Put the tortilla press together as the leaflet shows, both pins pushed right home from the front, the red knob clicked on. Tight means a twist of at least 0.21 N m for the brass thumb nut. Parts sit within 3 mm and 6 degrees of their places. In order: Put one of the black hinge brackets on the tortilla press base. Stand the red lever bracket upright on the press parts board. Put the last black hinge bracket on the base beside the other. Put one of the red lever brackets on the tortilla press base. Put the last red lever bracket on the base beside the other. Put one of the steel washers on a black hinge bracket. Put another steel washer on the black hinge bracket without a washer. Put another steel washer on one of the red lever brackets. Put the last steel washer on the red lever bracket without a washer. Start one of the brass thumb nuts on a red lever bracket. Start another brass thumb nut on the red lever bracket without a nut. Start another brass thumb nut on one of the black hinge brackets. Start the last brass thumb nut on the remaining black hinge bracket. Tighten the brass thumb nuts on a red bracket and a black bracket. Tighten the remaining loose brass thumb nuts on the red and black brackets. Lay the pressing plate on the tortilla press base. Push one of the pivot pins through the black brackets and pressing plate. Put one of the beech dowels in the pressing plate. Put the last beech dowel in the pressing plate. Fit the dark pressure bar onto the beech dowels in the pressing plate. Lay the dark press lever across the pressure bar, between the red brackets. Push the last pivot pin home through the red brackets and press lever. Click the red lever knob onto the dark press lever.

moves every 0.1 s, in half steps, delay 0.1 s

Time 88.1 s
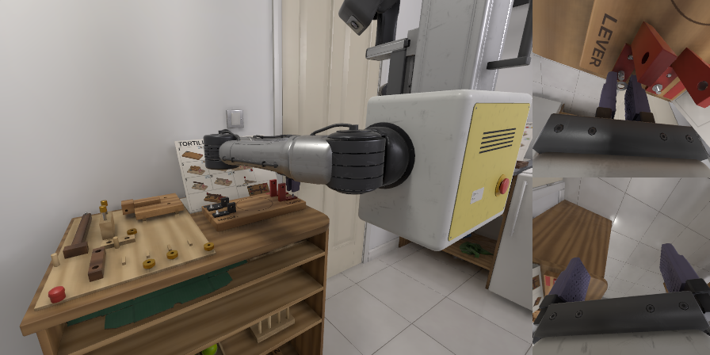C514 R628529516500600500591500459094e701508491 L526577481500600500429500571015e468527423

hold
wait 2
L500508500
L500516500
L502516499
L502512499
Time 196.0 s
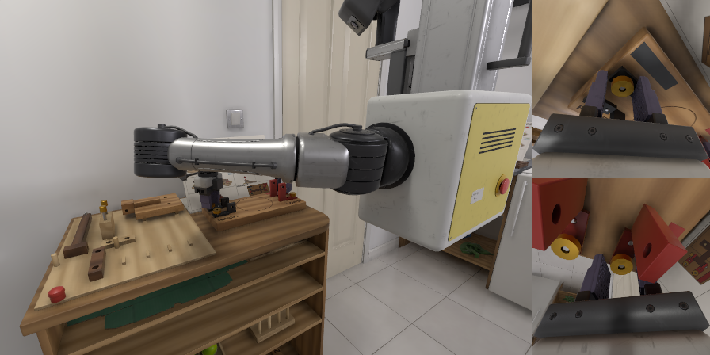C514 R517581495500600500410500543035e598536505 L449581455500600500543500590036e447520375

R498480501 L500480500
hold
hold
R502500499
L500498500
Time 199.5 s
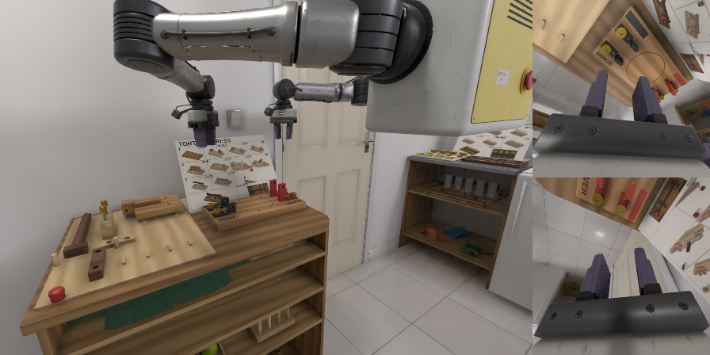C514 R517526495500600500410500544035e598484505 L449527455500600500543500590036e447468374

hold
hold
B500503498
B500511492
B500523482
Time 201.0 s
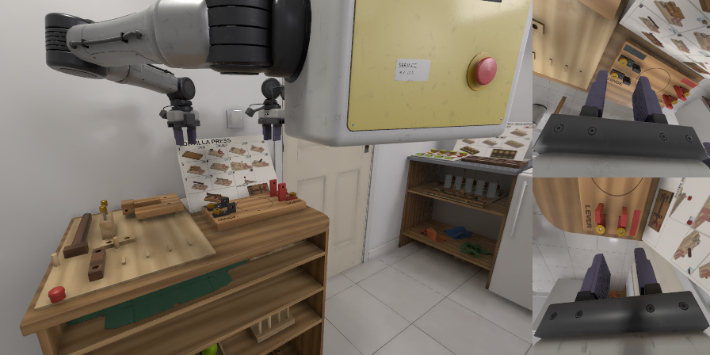C514 R505526485500600500426500567035e586484471 L428527466500600500567500574036e403468389

B490530475
B493520484
B497508493
hold
hold
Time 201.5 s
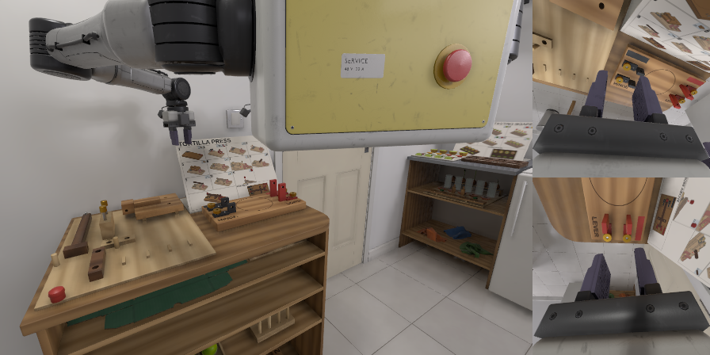C514 R502526480500600500432500573035e582484460 L425527467500600500573500568036e393468393

hold
hold
hold
hold
R528500493500502500500 L483524500500488500520
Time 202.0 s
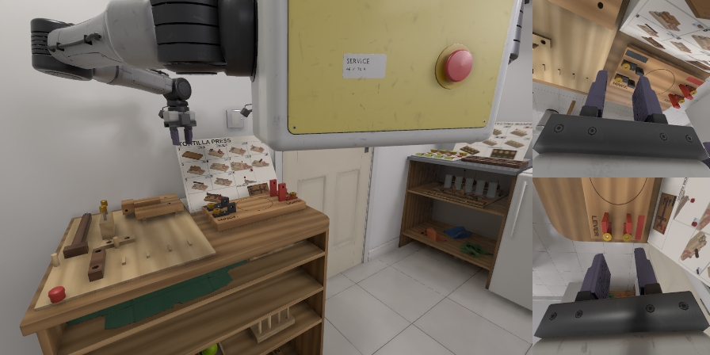C514 R503526480500600500432500573035e582484460 L425527468500600500573500568036e394468393

R559500487500504500500 L462548502500474500500
R592500483500510500500 L447572502500448500500
R608500479500514500500 L437582503500424500500
R615500476500518500500 L434586502500412500500e499532496
R615500476497522499500 L437582503501410502500e503526501
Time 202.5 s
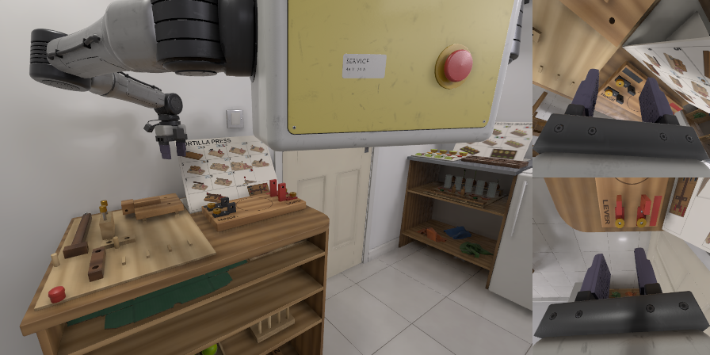C514 R517526478500600501436499577035e601485460 L416538468500600500550500586055e393474392

R617500475497524499500 L437582503501408502500
R617500475500526500500 L437582503500412500500
R617500475500526500500 L438580501500424500500
R616500478497526499500 L445570502501442502500
R616500478497526499500 L458552503501466502500
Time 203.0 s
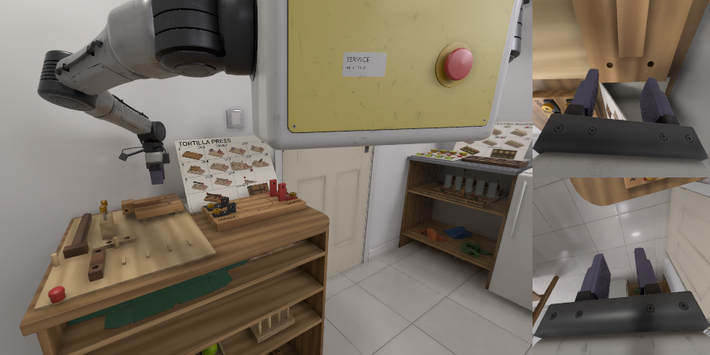C514 R549526471499600501454499589035e632485451 L399561469501600500470501595056e394484394

R618500477500526500500 L475534503500486500500
R617500475500526500500 L487516501
R617500475499524498500
R615500476499522498500
R613500477500518500500
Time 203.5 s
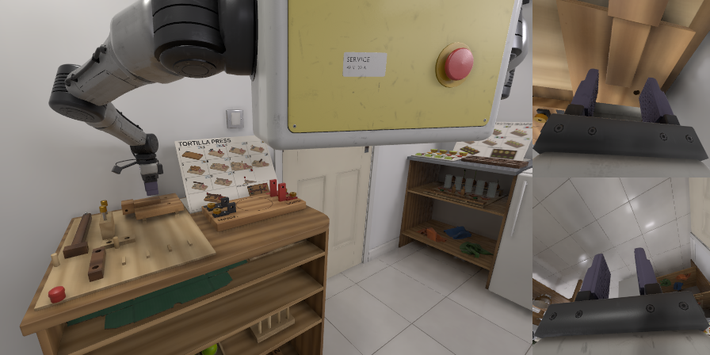C514 R584526465500600501478499598035e659483431 L391572469501600500449501586056e397489396

R603500479500514500500
R589500480500510500500
R564500488
R542500492
R520500496 L500500500
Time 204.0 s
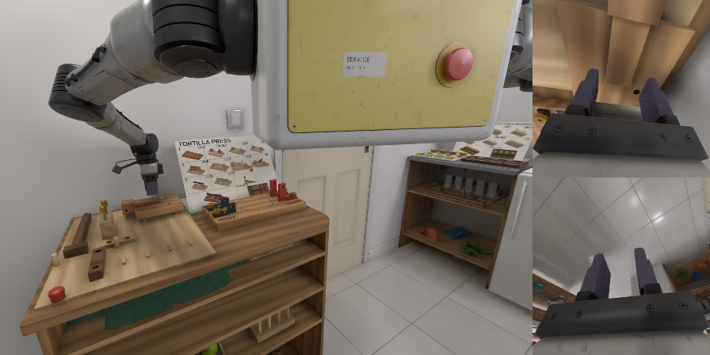C514 R610526460500600501490499599035e674479410 L391571469500600500449500586056e396489396

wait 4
R501500502
hold
hold
hold
L500518500
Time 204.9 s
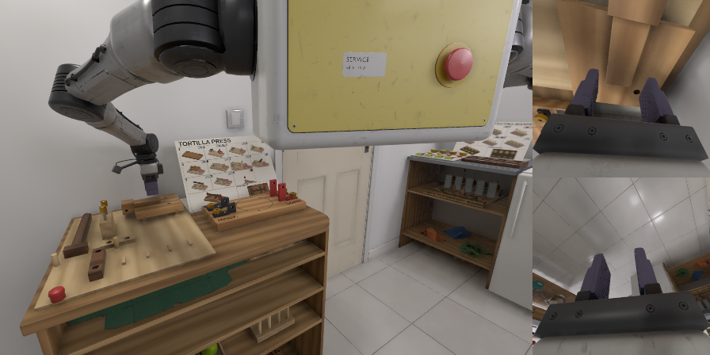C514 R612526460500600501490499599035e676478407 L391571469500600500449500586056e396489396

L503534501501500502500e509512507
L504538500e511510511
L502532499
L499526498
L499520498
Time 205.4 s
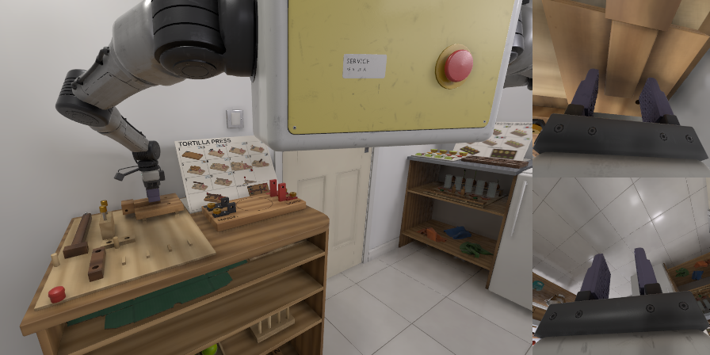C514 R612526460500600501490499599035e676479407 L391579469500600500449500586056e399492398

L500510500
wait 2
L500500500500500500460
L500500500500500500460
L500500500500500500460
hold
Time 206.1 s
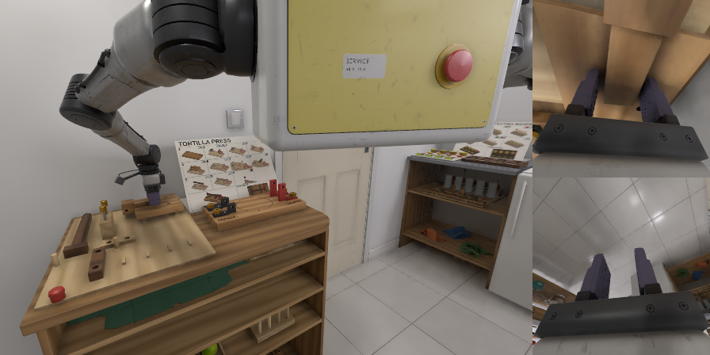C514 R612526460500600501490499599035e676479407 L391581469500600500449500586056e399494399

hold
L500500500500500500460
L500500500500500500490
L500500500500500500490
L500500500500500500490
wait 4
L500480500
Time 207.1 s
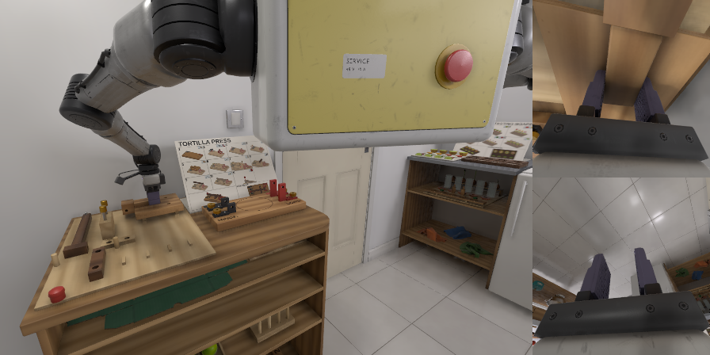C514 R612526460500600501490499599035e676479407 L391581469500600500449500586040e399494399

L499460498
L497450499
L498450494
L500446472
L504440449
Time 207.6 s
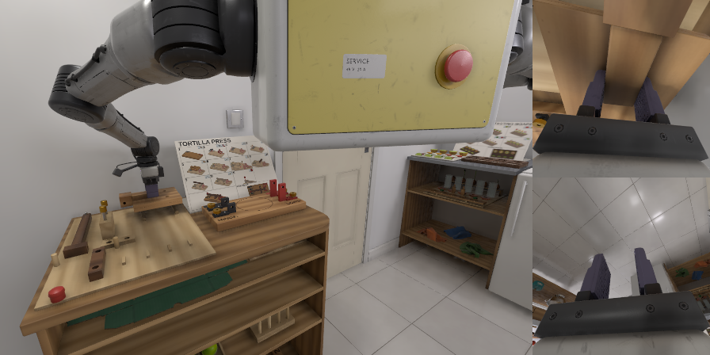C514 R612526460500600501490499599035e676479407 L391573468499600500449500586040e396489395

L511432429
L523426422e458454415
Re499492503 L540426422e466460419
L555434427e474474424
L574446437e483480446
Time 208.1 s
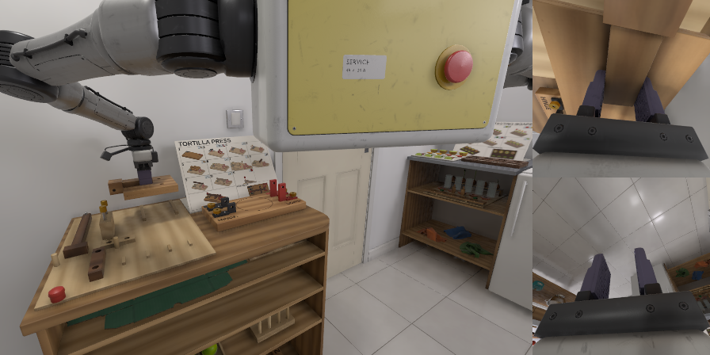C514 R612527459500600501490499599035e676478407 L397555450499600500449499586040e386478375

L588456450
L600470465
L610482478
L616496489499502498500
L618506501
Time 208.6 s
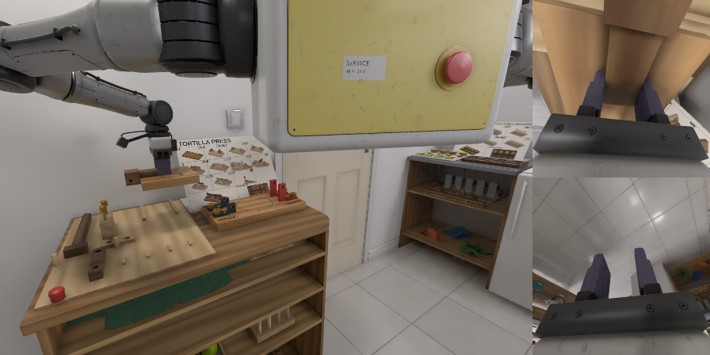C514 R612526460500600501490499599035e676478408 L421545438499600500449499586040e384475369

L617514512e528504583
L615520519e539508594
L612524527e550514601
L608530533
L602534540
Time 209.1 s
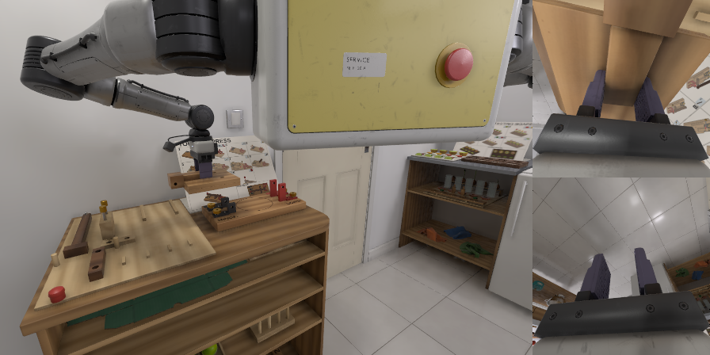C514 R612526460500600501490499599035e676477408 L449549440500600500450500586040e393478392

L598536547
L591540557
L584544561e581532575
L566542564e573528559
L546536562e563522546
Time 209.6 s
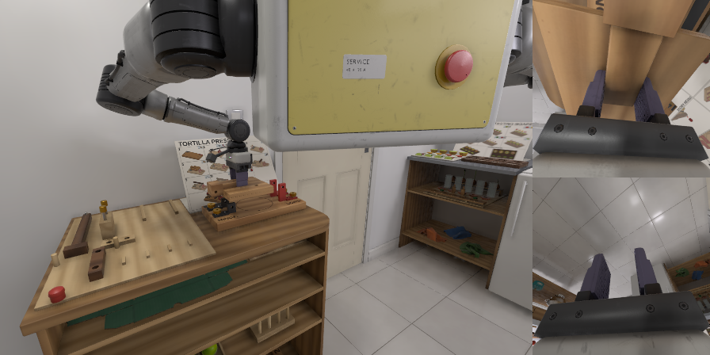C514 R612526460500600501490499599035e676478408 L476560453500600500450500586040e412487416

L523526549
L509516535
L501506519
hold
hold
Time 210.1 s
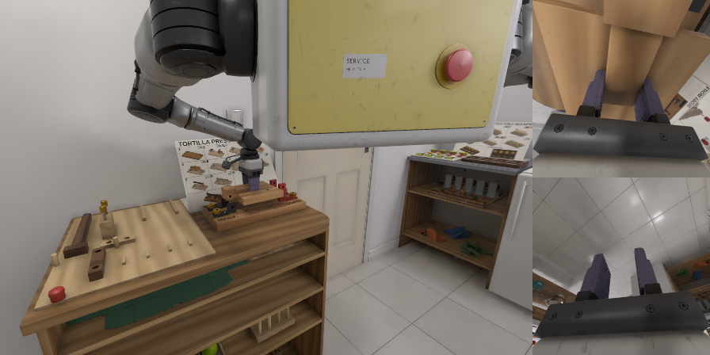C514 R612526460500600501490499599035e676478408 L485569466500600500450500586040e423492423

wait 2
L499496503
hold
L499494503
hold
L501496502
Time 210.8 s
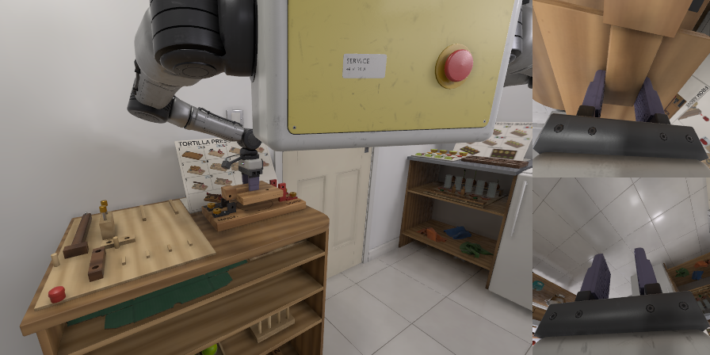C514 R612526460500600501490499599035e676478408 L485569467500600500450500587040e423491423

hold
L500498500503500501500
L500504500509500505500
L500510500514500509500
L502510499511500506500
L500506500
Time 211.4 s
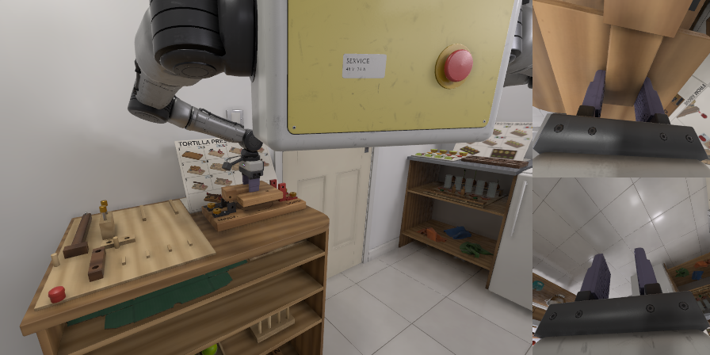C514 R612526460500600501490499599035e676478408 L485570467496600506450493586040e423492423

L500502500
L501500497498500501500
L501500497495500498500
L501500502491500495500
L499504503491500493500
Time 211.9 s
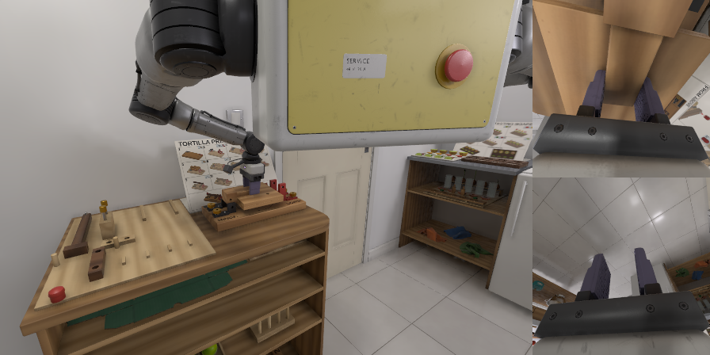C514 R612526460500600501490499599035e676478408 L485572466495600507450492586040e424493423

L499510503491500495500
L498516501
L499518503
L499514503
L498510501
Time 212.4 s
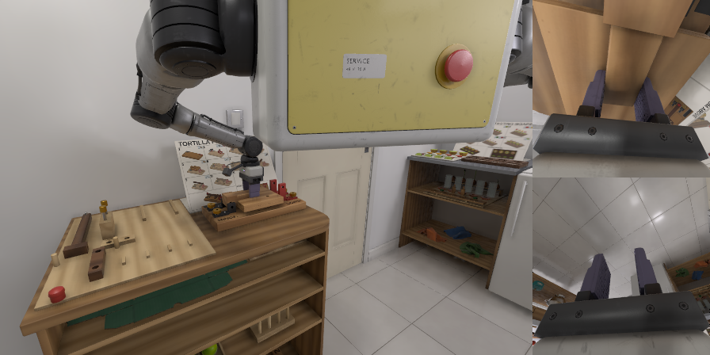C514 R612526460500600501490499599035e676478408 L485575467500600500450500586040e425496423

L500508500
L500506500
hold
hold
hold
L498502501500500500510
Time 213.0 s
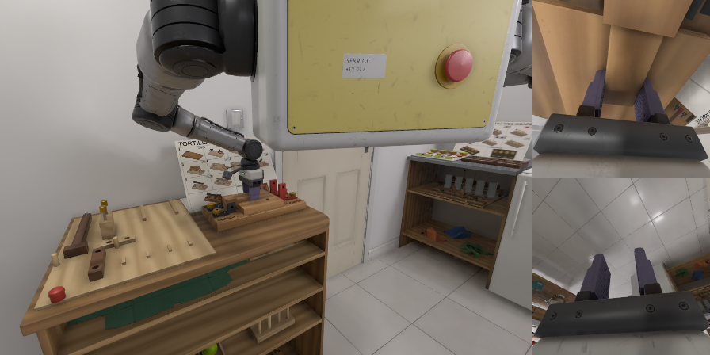C514 R612526460500600501490499599035e676478408 L485578467500600500450500587040e425497423

L498502501500500500508
hold
hold
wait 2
L502496499
L500478500
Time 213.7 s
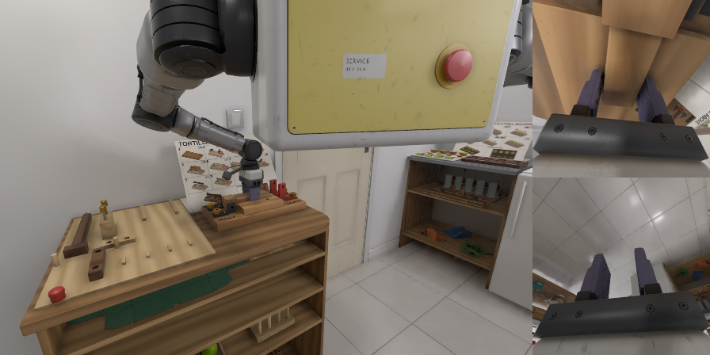C514 R612527460500600501490499599035e676478408 L485578467500600500450500587048e425497423

L497456499
L483452494e476468492
L462460485e460466481
L433468473502500495500e433472455
L408474463505500491486e413474431
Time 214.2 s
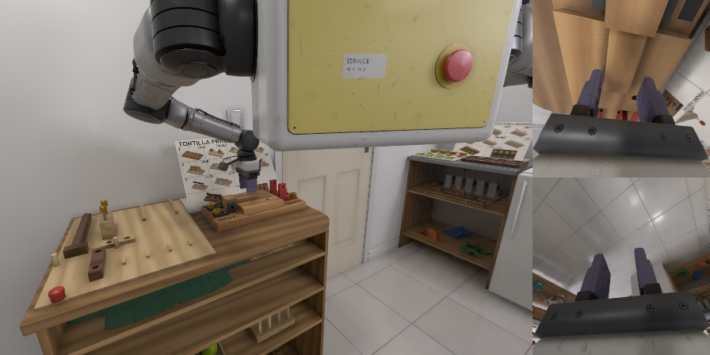C514 R612526460500600501490499599035e676478407 L481569465500600500450500587048e420491421

L393480458505498490500
L393484456506500489500
L393486456508500486500
L392488454508500486500
L391490457507500484500
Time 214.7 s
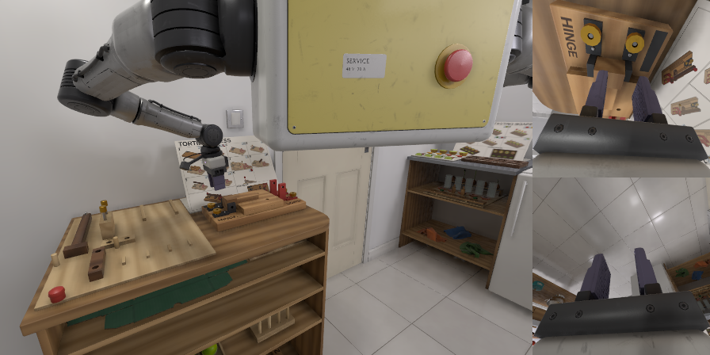C514 R612526460500600501490499599035e676478407 L457564455508599506450499587035e396486397

L391492457509500484500
L393494456509500484500e460484393
L392494454509500484500e469480400
L391492457509498486500
L391494457508498486500
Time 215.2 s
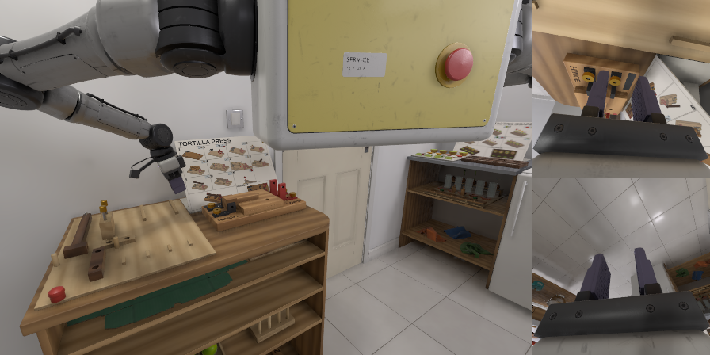C514 R612526460500600501490499599035e676477407 L424561441524596514450500586034e384482367

L391496457508500486500
L391496457508500486500
L390496455508500486500
L393496456506502489500
L401498462506500493500
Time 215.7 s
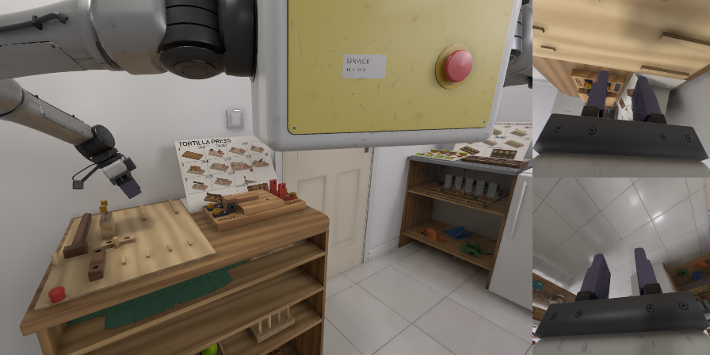C514 R612526460500600501490499599035e676478407 L394560429537590522449500586034e382479347

L416500466503500497500
L438500475
L459500484
L480500493500500500500
hold
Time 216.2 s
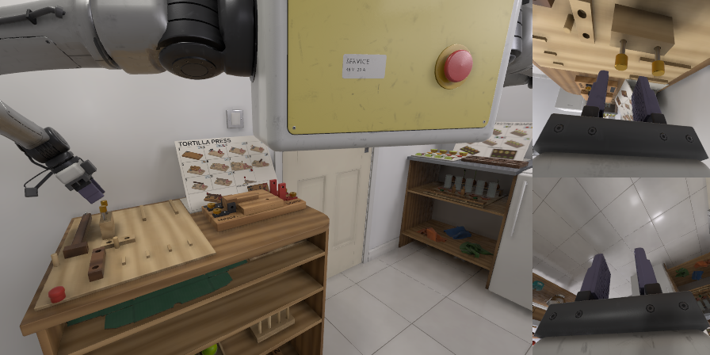C514 R612526460500600501490499599035e676478407 L375559421540588524449500586034e382478343

hold
hold
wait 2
L502500499
hold
hold
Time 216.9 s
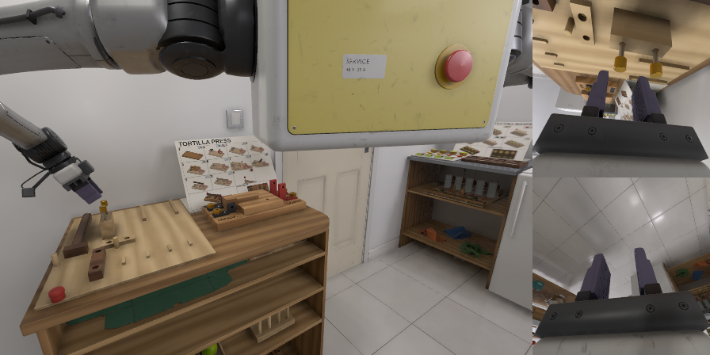C514 R612526460500600501490499599035e676478408 L374559420540588524449500586034e382479343

hold
L501520497
L503538497
L504540499
L503534501
L500528500
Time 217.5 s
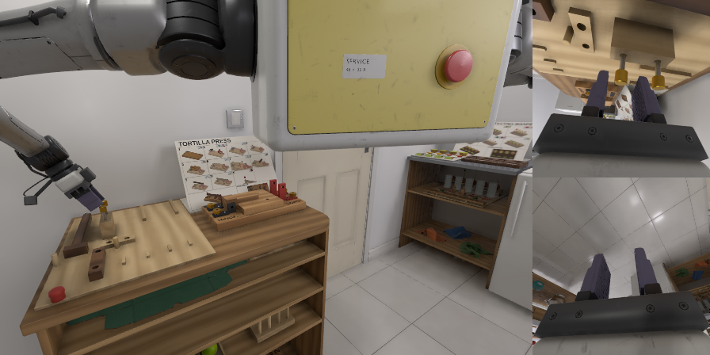C514 R612526460500600501490499599035e676478408 L374565420540588524449500586034e382480345

L500522500
L500514500
hold
hold
L500498500500500500466
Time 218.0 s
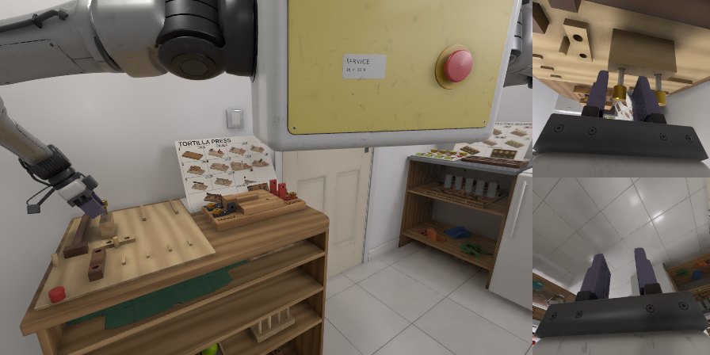C514 R612526460500600501490499599035e676478408 L374570420540588524449500586034e382482347

hold
hold
hold
hold
hold
hold
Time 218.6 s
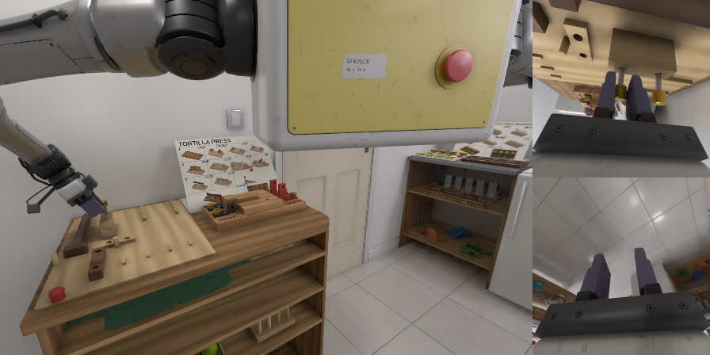C514 R612526460500600501490499599035e676478408 L375570420540588524449500586017e382482347

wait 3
L500478500
L500456500
L497446499
L500444500
L500448500
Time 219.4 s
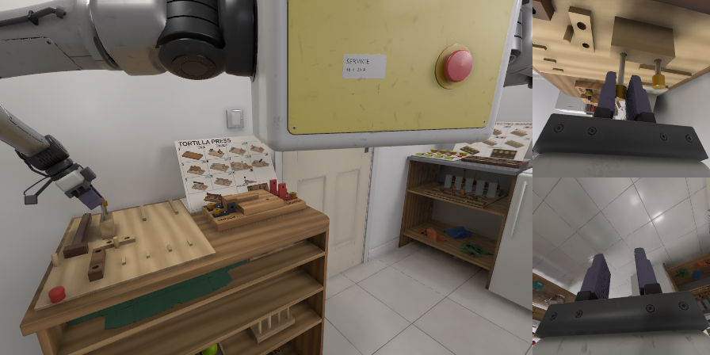C514 R612526460500600501490499599035e676478408 L374562420540588524449499586017e382479344

L503452501
L520464501
L541478501497504503500
L573496499491518516500
L599508500488534529500
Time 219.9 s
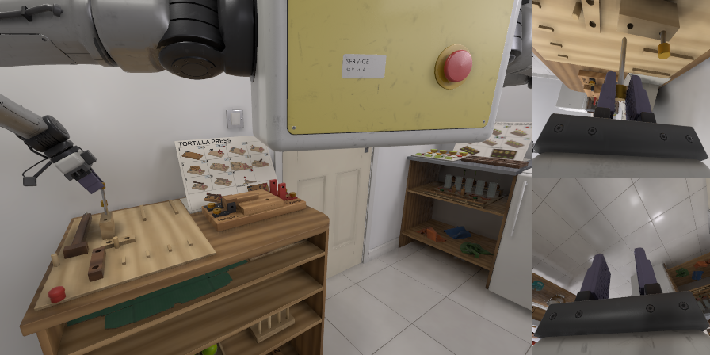C514 R612526460500600501490499599035e676478408 L379552420539589523450500587017e382476338

L613518498486544540500
L613522498487550548500
L610524500492556555500e499514567
L608524502496560560500e503516589
L607524505503562563500
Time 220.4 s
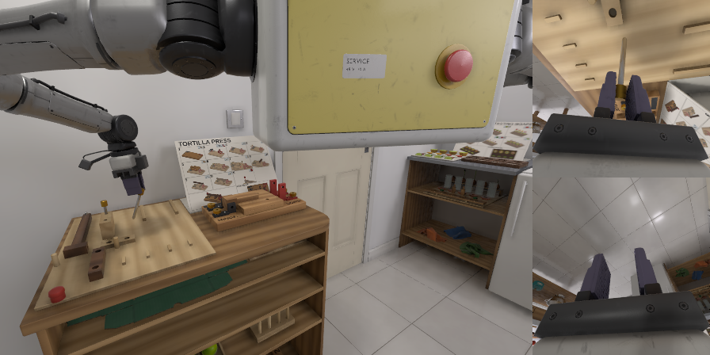C514 R612526460500600501490499599035e676477408 L408556420506600501490499600017e382479347

L608526507510564565500
L611524510518564562500
L613524514525564559500
L616524517531562552500
L620522515537560546500
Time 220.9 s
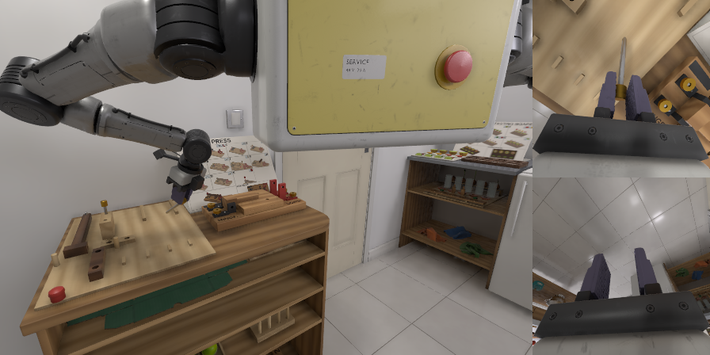C514 R612526460500600501490499599035e676478408 L435562422458588520543500590017e390492381

L622522514539556538500e609584614
L618522511536548531500e602592574
L591518507524532516500e554612483
L546510501512514508500e506608418
L514504499507506506500e498566434
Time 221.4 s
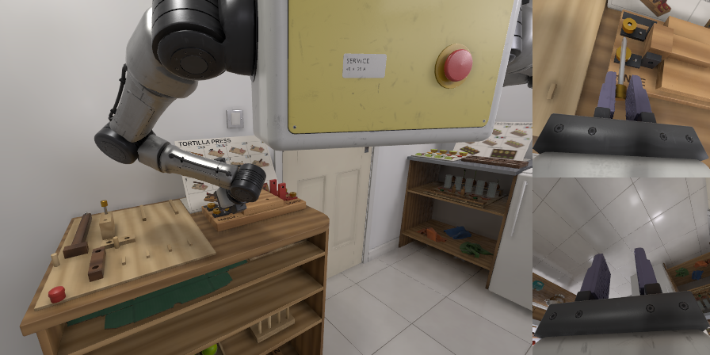C514 R613526460500600501490499599035e676478408 L469569426453555569582499557017e413518401

L512504504506506504500e509528479
L523504508506506504500e516520498
L526506505506506504500e517522495
L523506499505506502500e517522493
L526506501505504502500e520528490
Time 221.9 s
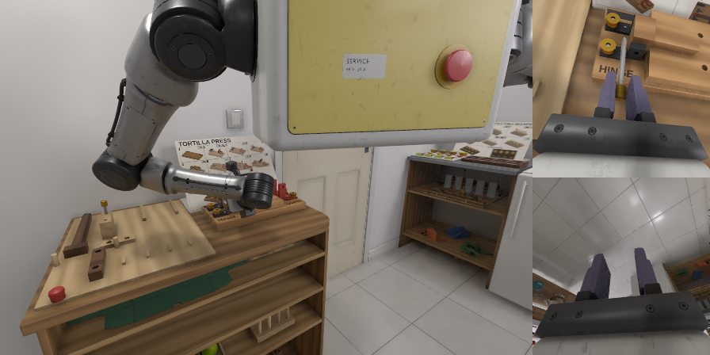C514 R612526460500600501490499599035e676478408 L475570427455549575586500552017e416530393

L531508503e526538483
L529508502500502500500e522530485
hold
L500500500500500500500
hold
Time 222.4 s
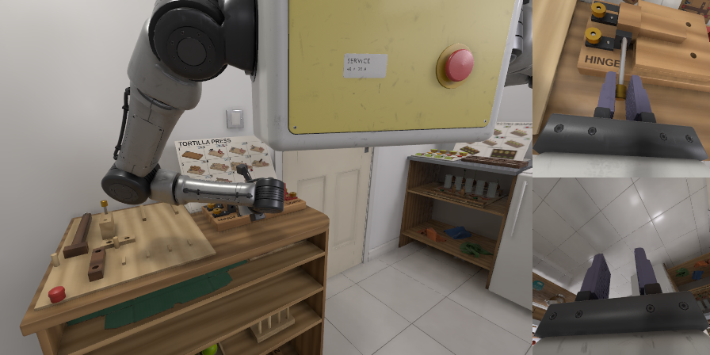C514 R612526460500600501490499599035e676478408 L481572427456547577587500550017e421536390

hold
L503518501e502512484
L500532504e503522469
L495526509e498516473
L489510515e493506483
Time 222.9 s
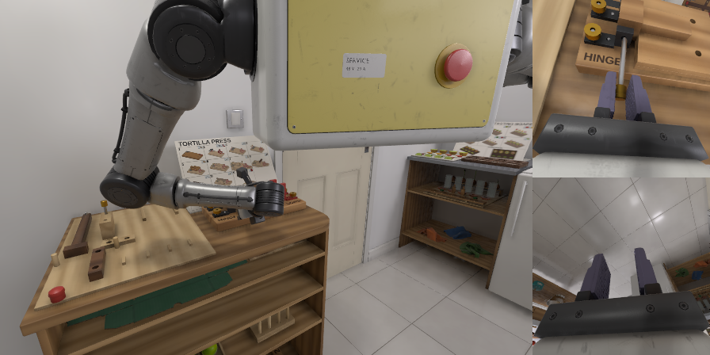C514 R612526460500600501490499599035e676477408 L481574427456547576587500550017e421539387

L487500520e491500488
L487500520e492498490
L488500524
L486500529
L480498536
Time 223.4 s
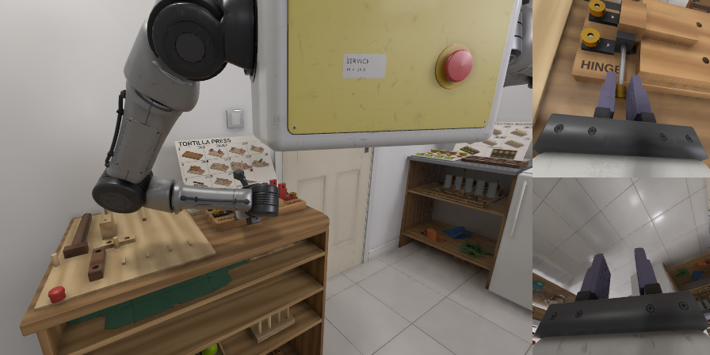C514 R612526460500600501490499599035e676478408 L478577432456547576587500550017e419539384

L479498539
L480498536
L481500533
L483500528
L487500522
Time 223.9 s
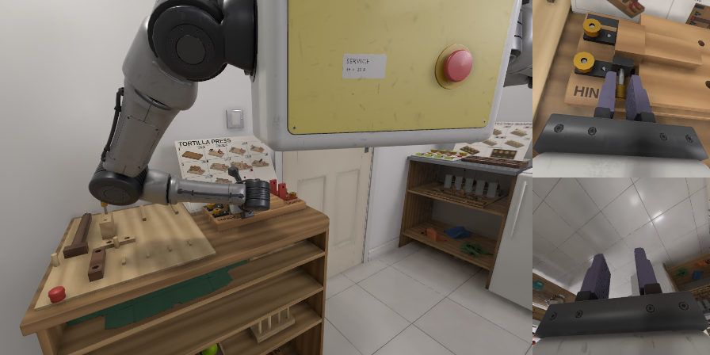C514 R612526460500600501490499599035e676478408 L472577442456547576587500550017e416535386

L490500519
L490500517
L494498511
hold
hold
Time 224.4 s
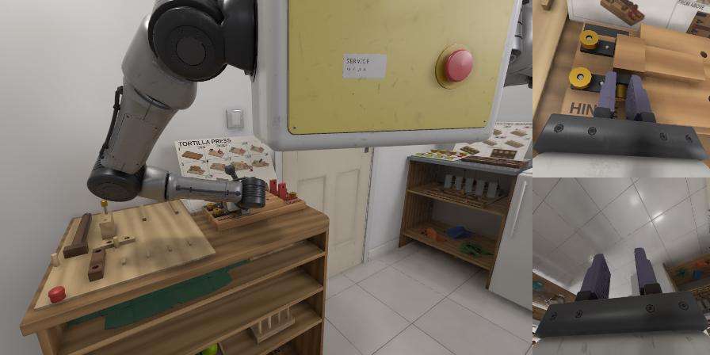C514 R612526460500600501490499599035e676478408 L470577446456547576587500550017e415533387

hold
L497500503500500500510
L497500503500500500506
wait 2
L497500503
hold
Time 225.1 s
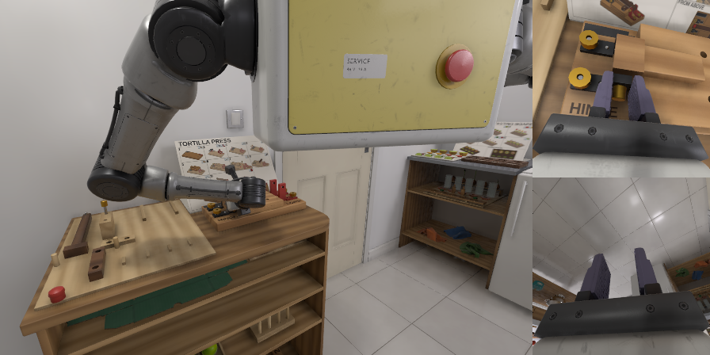C514 R612526460500600501490499599035e676478408 L470577447456547576587500550023e415533387

L502492495
L509476479
L508470467
L498474462
L471482458497500499500
